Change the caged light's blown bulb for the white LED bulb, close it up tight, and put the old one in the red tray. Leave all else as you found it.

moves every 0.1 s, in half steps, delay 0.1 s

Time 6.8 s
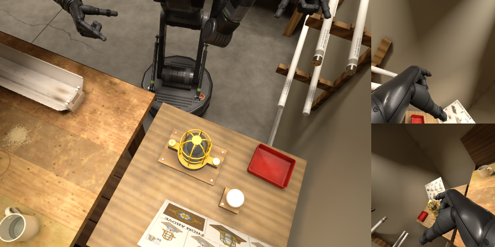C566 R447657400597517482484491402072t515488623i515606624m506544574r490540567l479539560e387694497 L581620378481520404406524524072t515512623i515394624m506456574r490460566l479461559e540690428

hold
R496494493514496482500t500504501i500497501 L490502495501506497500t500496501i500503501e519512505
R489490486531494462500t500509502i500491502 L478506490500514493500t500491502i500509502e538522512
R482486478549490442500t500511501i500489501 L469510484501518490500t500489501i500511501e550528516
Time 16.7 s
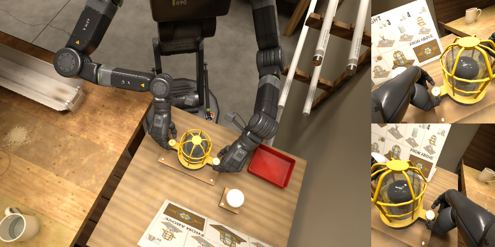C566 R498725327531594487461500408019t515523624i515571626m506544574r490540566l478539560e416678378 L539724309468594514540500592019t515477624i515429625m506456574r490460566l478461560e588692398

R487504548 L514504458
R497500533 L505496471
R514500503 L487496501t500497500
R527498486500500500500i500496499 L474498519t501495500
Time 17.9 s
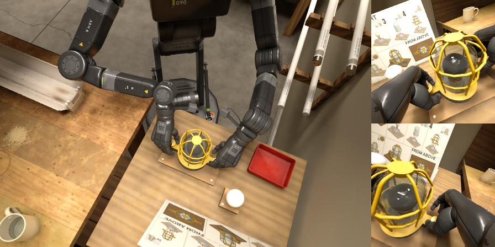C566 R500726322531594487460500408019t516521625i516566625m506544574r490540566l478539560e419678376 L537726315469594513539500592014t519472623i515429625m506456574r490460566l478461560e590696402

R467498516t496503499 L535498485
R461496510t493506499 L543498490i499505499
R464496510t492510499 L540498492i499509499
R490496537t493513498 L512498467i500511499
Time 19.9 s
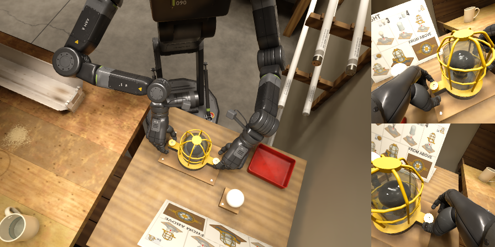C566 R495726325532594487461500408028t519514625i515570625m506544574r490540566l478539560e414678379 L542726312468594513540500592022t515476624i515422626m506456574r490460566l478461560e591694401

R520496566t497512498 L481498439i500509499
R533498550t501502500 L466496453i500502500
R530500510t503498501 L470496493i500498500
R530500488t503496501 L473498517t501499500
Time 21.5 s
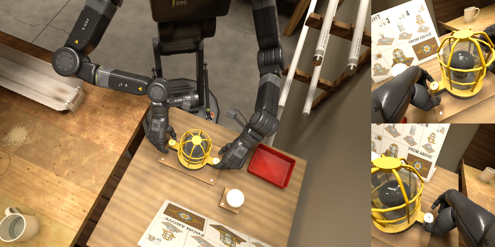C566 R495726325532594487461500408027t518515625i515570625m506544574r490540566l478539560e414678379 L542725312469594513540500592022t515476624i515422626m506456574r490460566l478461560e591694401

R521496565t498511498 L481498439i500510499
R533500550t502502500 L466494453i500502500
R531498512t503498501e527506486 L469498491i500498500
R530498488t502497501 L473498517
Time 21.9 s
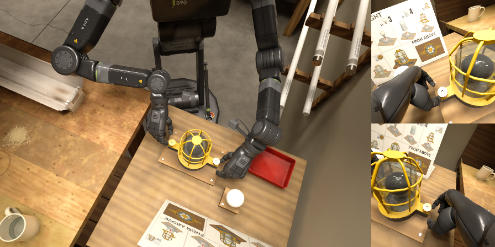C566 R496726333531594486460500408016t512527623i515571625m506544574r490540566l478539560e413680381 L541726304469594514540500592018t514478624i515433625m506456574r490460566l478461560e586688394

R537496487 L469498519i500498500
R542498495i502495500 L462500514t509497500
R535498495i502491499 L462500514t511493500
R508498467i501490499 L483498541t512489500
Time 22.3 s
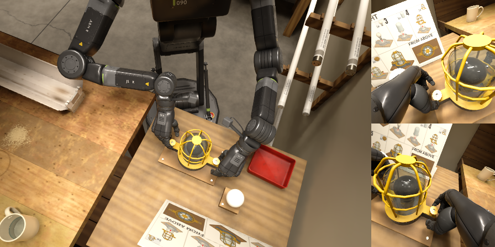C566 R501726330531594486460500408022t514524624i514577626m506544574r490540566l478539560e419680378 L537726306469594514540499592027t508485624i515430625m506456574r490460566l478461560e585690395

R477498437i500493499 L515496566t507487499
R466498453t501499500i500499500 L533498550t500496500
R471496495i500502500 L533496512t496501500
R473498517e470490512 L529498487t496503500
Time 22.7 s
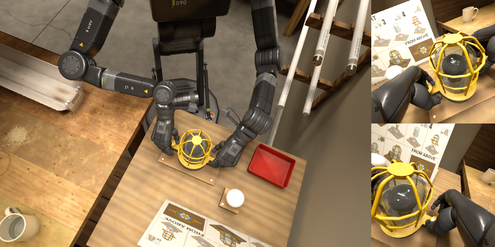C566 R500726322531594487460500408019t516522624i516568625m506544574r490540566l478539560e419679376 L537726315469594513540500592016t519474624i515429625m506456574r490460566l478461560e590696402

R466498517t496502500 L535498485
R461498510t493505499 L541498491i499505499
R461496505t491509499 L542500500i499509499
R474496500t492513498 L528500504i499511499
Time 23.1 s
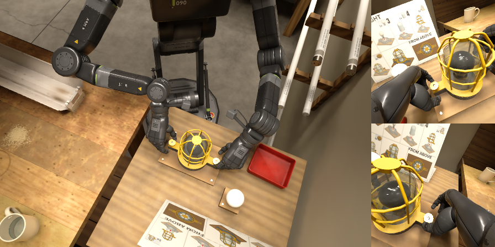C566 R495726325532594487461500408028t519514625i516570625m506544574r490540566l478539560e414678379 L542725312468594513540500592022t516476624i515422626m506456574r490460566l478461560e591694401

Rt497512498 Li500511499
R499498503t501503500
Rt503498501 L501498502
Rt503496501
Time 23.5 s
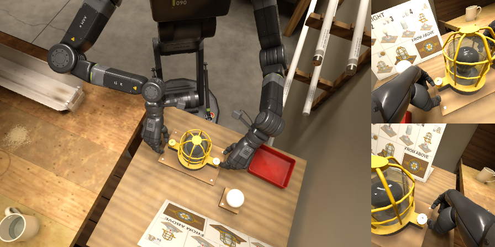C566 R491726324531594486460500408016t512526624i516570625m506544574r490540566l478539560e411677380 L545725312469594514540500592017t516476624i515433625m506457574r490460566l478461560e593694401

Li500501500
R504498510 L498498497i501500500
R518500541t501499500 L485498465i500499500
R532500567 L470498436i500498500
R536500551 L464496454i500497500
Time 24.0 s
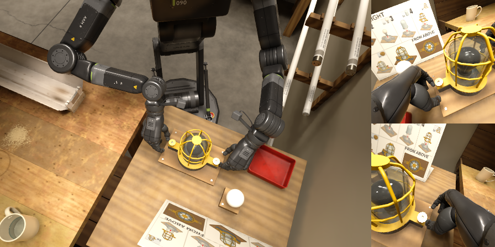C566 R492726327531594486460500408019t514523624i516570625m506544574r490540566l478539560e412677381 L545726310469594514540500592017t516477624i515433625m506457574r490460566l478461560e591693399

R529498508e525506487 L471498495
R530498488 L473498517i500498500
R537496487 L469498519
R541498494i501495500 L462500514t508497501
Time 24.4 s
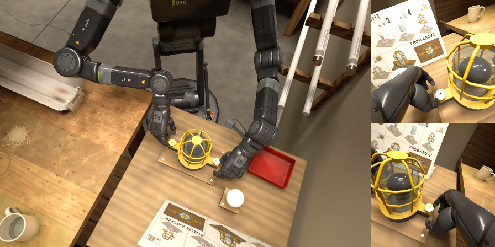C566 R497726331531594486459499409022t515523624i514575625m506544574r490540566l478539560e416680379 L539725305469594514540500592021t508479624i516430625m506456574r490460566l478461560e586689395

R536498494i501491500 L462498514t511493501
R509498466i501489500 L483496541t511488500e519524526
R478498438i501491499 L515496566t507487499e548536550
R464496454i500499500 L534500552t500497499
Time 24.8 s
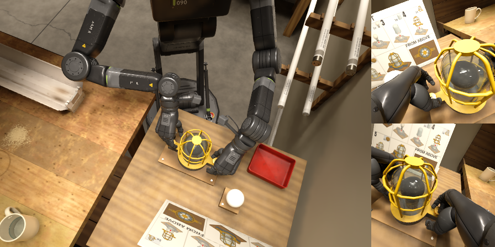C566 R504726328531594487460500408019t515523624i515570626m506544574r490540566l478539560e421681377 L534725309469594514540500592020t517478625i515430625m506456574r490460566l478461560e585692397

R471496492i500502500 L533498512t497502500
R472496515t499502500i499503500 L529498487t496503500
R467498516t496503500 L534498483
R461498510t494505499 L541498491i498505500
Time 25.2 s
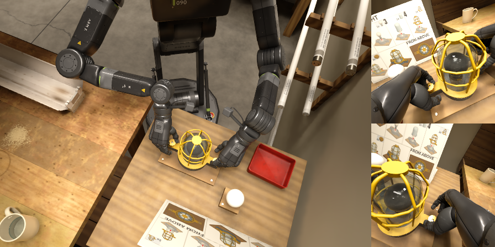C566 R498726324532594487461500408023t520519625i515569625m506544574r490540566l478539560e417679378 L538725314468594514540500591020t516476624i517425626m506456574r490460566l478461560e591694401

R464498510t493510498 L540500492i498509499
R488498538t493513498e483496511 L514500465i499512499
R520496566t497512498e504508502 L483498438i501510498
R532498548t501502500 L467496455i501502500
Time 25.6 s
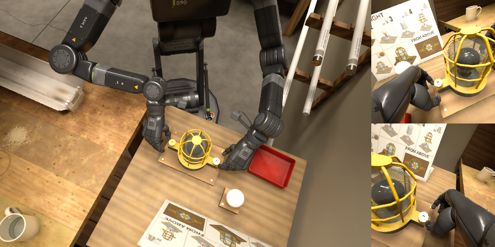C566 R493726327531594486460500408019t513524624i515570625m506544574r490540566l478539560e412678381 L545726310469594514540500592018t515476624i514430625m506457574r490460566l478461560e591692399

R529498508t503497501 L470498493i500498500
R530498488 L473498517i500497501
R538496488i501499500 L469498519
R542498495i502495500 L462500514t508497500i500499500
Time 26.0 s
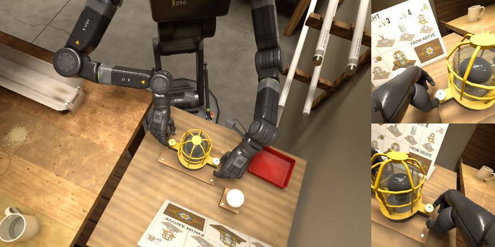C566 R497726331531594486460500409020t514524624i514575626m506544574r490540566l478539560e416680379 L539725305469594514540500592021t508479624i515431625m506456574r490460566l478461560e586689394

R536498494i502491499 L460500515t511494501
R508500467i501490499 L483498541t512489500
R477498437i500493499 L515496566t508487499
R464496454i500499500 L533498550t501496499
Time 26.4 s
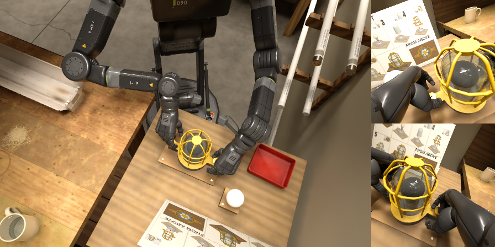C566 R504726328531594487460500408018t515523625i515570625m506544574r490540566l478539560e421681377 L534725309469594514540500592021t517479625i515430625m506456574r490460566l478461560e586692396

R472496494i499502500e474486507 L532498513t497501500
R473498517i500502500 L530498488t496503500
R467498516t496502499 L535498485
R461498510t493504499i500501500 L541498491i498505499
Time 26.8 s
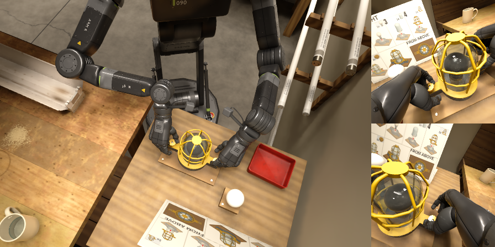C566 R498725323532594487461500408022t521520625i515570625m506544574r490540566l478539560e417678377 L538725314468594514540500591020t517476624i516425626m506456574r490460566l478461560e591695401

R462496512t492508498 L540498492i499509499
R487496539t493512498 L511498465i500512499
R518498567t497512498 L481498439i501510499
R533500550t501502500 L464498454i500502500
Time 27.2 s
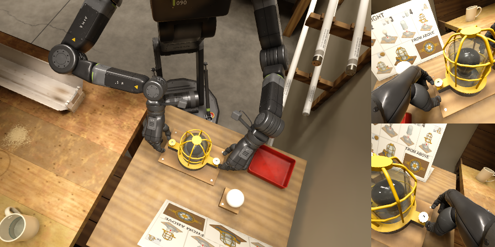C566 R493725327531594486460500408020t513523624i515570625m506544574r490540566l478539560e412677381 L545725310469594514540500592019t516477624i515430625m506457574r490460566l478461560e592692399

R531498509t503498501e527508486 L470498493i500498500
R529496487e528500480 L473498517i500497500
R537496487 L469498519i500498500
R542498495i501495500 L463500513t508496501
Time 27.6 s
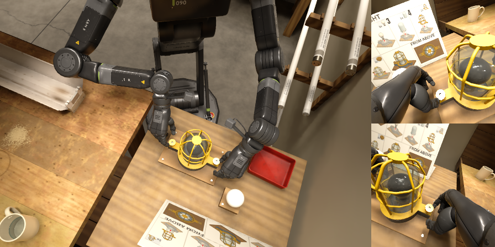C566 R497725331531594486460500409020t515524624i514575625m506544574r490540566l478539560e416680379 L539725305469594514540500592021t509480624i515431625m506456574r490460566l478461560e586689394

R536498494i502491500 L462498514t510493501
R508498467i502490499 L485498540t510488500
R478498438i501492499 L514496564t506487499
R464496454i499500500 L534500552t500496499
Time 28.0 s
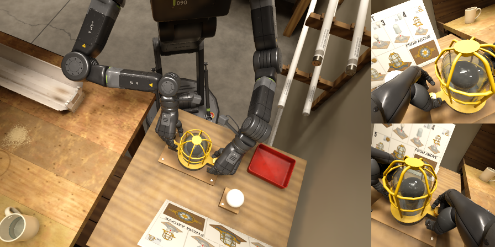C566 R504725328531594487460500408019t515523624i516570625m506544574r490540566l478539560e421681377 L534725309469594514540500592020t517478625i515430625m506456574r490460566l478461560e586692396

R471496495i499502500 L532498513t497502500
R473498517e472490512 L529498489
R467498516t496502499e470486512 L534498483
R461498510t493504499i500501500 L543498490i499505499
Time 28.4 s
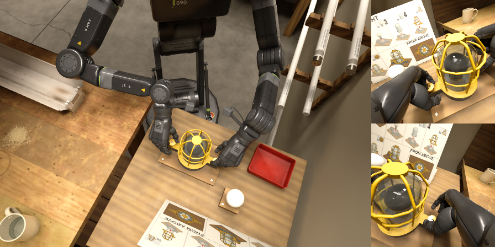C566 R498725324532594487461500408022t521520625i515569625m506544574r490540566l478539560e417679378 L538725314468594514540500591020t516476624i516425626m506456574r490460566l478461560e591695401

R464498510t492509499 L541500491t499501500i498509499
R488496538t493513498 L512500467i499511499
R520496566t497512498 L479498440i500509499
R533500550t501502500 L464496454i501502500
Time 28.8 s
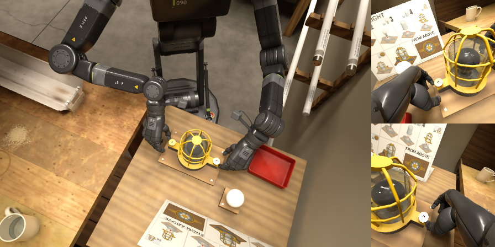C566 R493725327531594486460500408019t513523624i515570625m506544574r490540566l478539560e412677380 L545725310469594514540500592019t515477624i514430625m506457574r490460566l478461560e592692399

R530498510t503497501 L469496491i500498500
R530498488 L475498516
R538496488 L469498519t505497500i500498500
R542498495i501495500 L463500513t509496500
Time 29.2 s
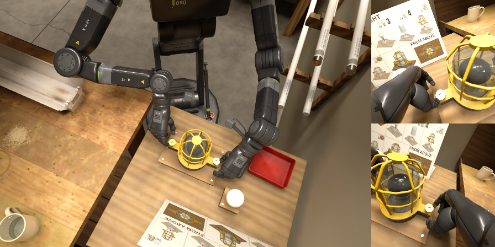C566 R497725331531594486460500409020t515524624i514575625m506544574r490540566l478539560e416680379 L539725305469594514540500592021t508480624i515430625m506456574r490460566l478461560e586689394

R536498494i502491500 L462498514t511493500
R508498467i501489499e512490485 L485496540t511488499
R478498438i501491499e494478490 L515496566t506487499
R464496454i500499500e478480499 L533500550t500497500
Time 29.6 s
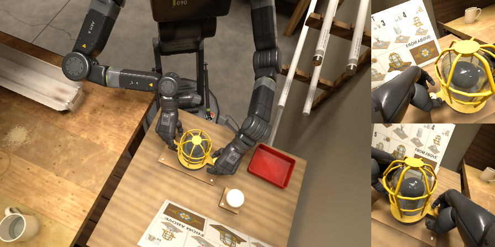C566 R504725328531594487460500408019t515523624i515570626m506544574r490540566l478539560e421681377 L534724309469594514540500592020t518478624i515429625m506456574r490460566l478461560e586692396

R471496492i500502500e475490509 L532498513t497502500
R472496515i499503500 L528498488t496503500
R467498516t496503499 L534498483
R461498510t493505499 L541498491i499506499
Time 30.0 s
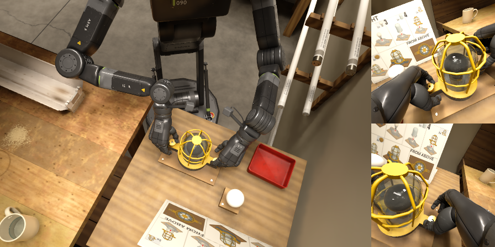C566 R498725323532594487461500408023t520519625i515569625m506544574r490540566l478539560e417678377 L538725314468594514540500591020t517476624i516425626m506456574r490460566l478461560e590695401

R461496505t492510498 L543498497i499509499
R472496501t493513498 L528500504i500511499
Rt498512498 Li500511499
Rt501502500 L502498503i500507499
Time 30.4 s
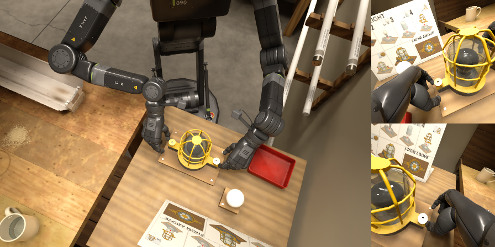C566 R492725324531594486460500408019t512523624i515570625m506544574r490540566l478539560e411677380 L545725312469594514540500592019t515476624i515429625m506456574r490460566l478461560e593693401

Rt503498501 Li500504499
Rt503496501
R510500524 L493498481i500497500
R525502560 L478498445i500496501
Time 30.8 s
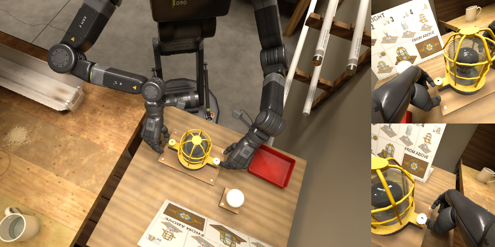C566 R491725324531594486460500408017t514525624i515570625m506544574r490540566l478539560e411677380 L545725312469594514540500592016t515476624i515434624m506456574r490460566l478461560e593693401

R535502563 L466496441i500496501
R532500529e524512490 L465496474
R530498495500502500500e529504482 L472498508
R532496487 L472498520
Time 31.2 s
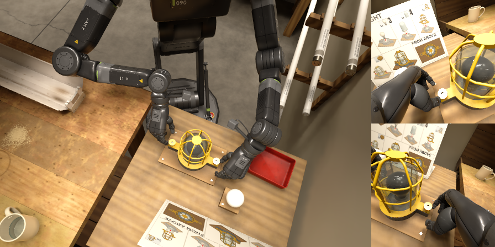C566 R496726333531594486460500408020t515523624i514572625m506544574r490540566l478539560e414680381 L541725304469594514540499592021t513479624i515430625m506456574r490460566l478461560e586688394

R539498490i501496500 L466500517t506497501
R538498497i502491499 L458502512t510496501
R520498483i502489499 L471498525t510491500
R489498448i501490499 L503498557t505488499e537532541
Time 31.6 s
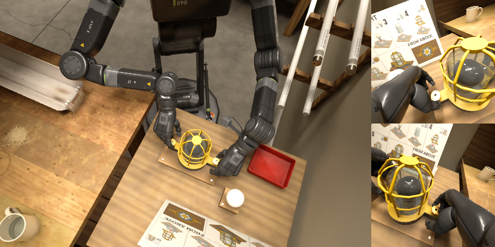C566 R503725330531594486460500409022t515523624i515576626m506544574r490540566l478539560e420681377 L536725307469594514540499592027t514485625i515430625m506456574r490460566l478461560e585690395

R469498439i500497500 L529498562t501495499
R469496472i499502500 L534498533t498500500
R475496509 L530496495t497502500
R468498517t498502500 L531500485t497502500
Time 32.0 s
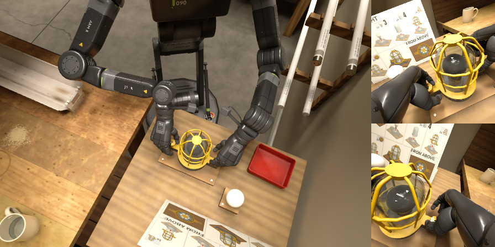C566 R500725322532594486460500408020t517521625i516568625m506544574r490540566l478539560e419680377 L537725315469594513540500592017t518475624i515429626m506456574r490460566l478461560e591695401

R465498512t496504499i500501500e469488515 L536500490
R462498507t495508499e468484513 L540500496i499508499
R480496522t498511499 L523500481i500511499
R509498556t501510499 L493500448i501510498
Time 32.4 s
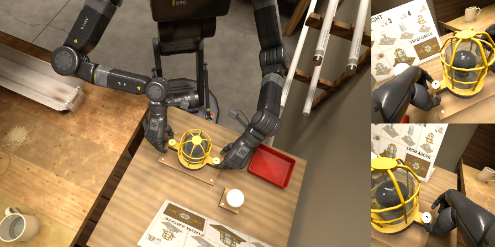C566 R493725325531594486460500408025t513517625i515570625m506544574r490540566l478539560e413678380 L543725312469594513540500592022t515477624i514424626m506456574r490460566l478461560e593693401

R530498564t501503500 L470496441i501504499
R532498529t501499500 L467496473i500499500
R528498496t501497500 L472498508i500497501
R532498487 L470498521
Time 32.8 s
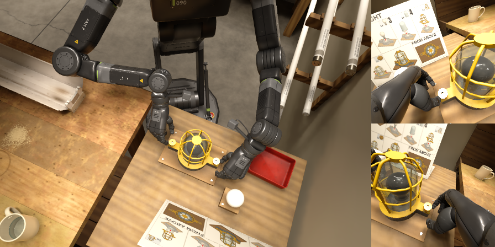C566 R496725333531594486459500409017t514525624i515571625m506544574r490540566l478539560e414680381 L541725304469594514540499592019t513478624i515432625m506457574r490460566l478461560e587688393

R538498493 L466498517t506497500
R539498499i501492500 L461500510t508493500
R522500482i501489499e521496485 L474498523t507489500
R491500447i500489499e503482486 L506498555t503488499
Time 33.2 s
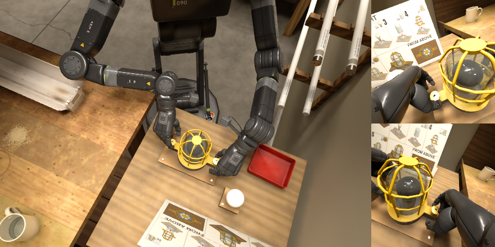C566 R503725330531594486460500409022t515523624i515577626m506544574r490540566l478539560e420682378 L535725307469594514540499592026t516484625i515430625m506456574r490460566l478461560e585690395

R469496439i500495499 L530498564t500495499
R468496475i500501500 L534500533t498501500
R476496510i499503500 L528496496t497503500
R471498518t498502500 L530498484
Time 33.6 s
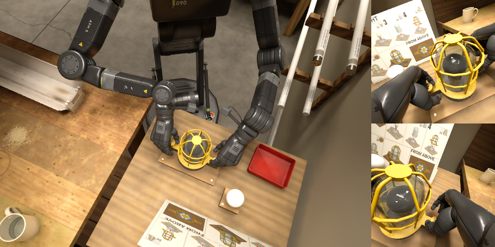C566 R499725322532594486460500408019t517521624i516567625m506544574r490540566l478539560e419679377 L537725315469594513540500592017t517474624i516428626m506456574r490460566l478461560e591695402

R465498512t496504500i500502500 L538498486
R461498505t495507499 L540500496i499508499
R476498510t497511499 L525500494i500510498
R502498527t501510499 L497500480i501510498
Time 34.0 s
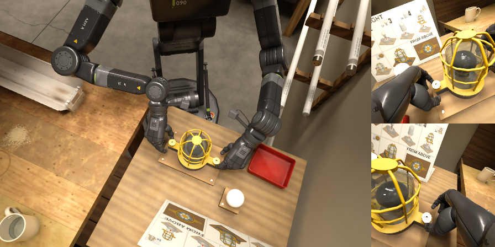C566 R494725325531594486460500408025t513517625i515570625m506544574r490540566l478539560e413678380 L543725312469594513540500592021t515476624i514424626m506456574r490460566l478461560e593693400

R525498529t501504500 L475498475i500506499
R533498512t502499500 L468498490i500501500
R528498499t501497500 L474498504i500497501
R517498497
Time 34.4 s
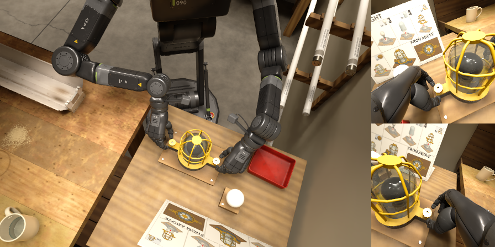C566 R496725328531594486460500408017t514526624i515570625m506544574r490540566l478539560e415680380 L541725309469594514540500592017t515477624i515433624m506457574r490460566l478461560e590691397

hold
hold
hold
Rt501504500i500497500 Lt500496500i500504500
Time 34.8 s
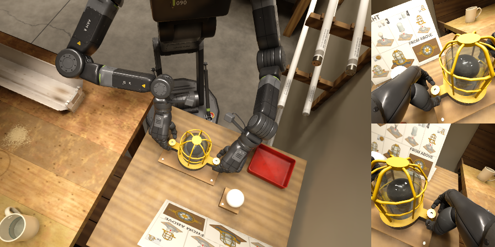C566 R498725328531594486460500408019t514523624i515570625m506544574r490540566l478539560e417680379 L539725309469594514540500592018t515476624i515430625m506456574r490460566l478461560e589692398

hold
Rt500504500i499497500 Lt500496500i500504500
Rt500503500i499497500 Lt500496500i500504500
Rt500503500i500496500 Li500504500
